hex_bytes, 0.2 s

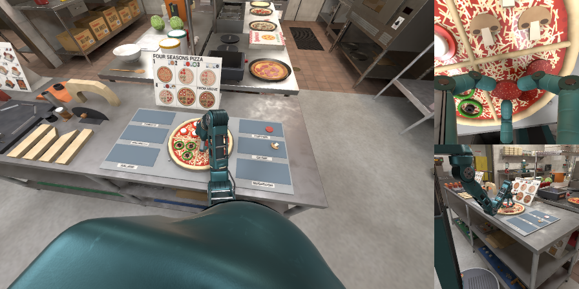R -46 595 416, 0 100 -1, 65 -1 -76, 36, tips 0 -26 135, 23 13 135, -23 13 136. Base. Head 25 55. Camera 650, 0 82 57, 100 0 0

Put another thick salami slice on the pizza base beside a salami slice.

7C57CA8D9800800800DB4800800800800800800800800800800800800800800
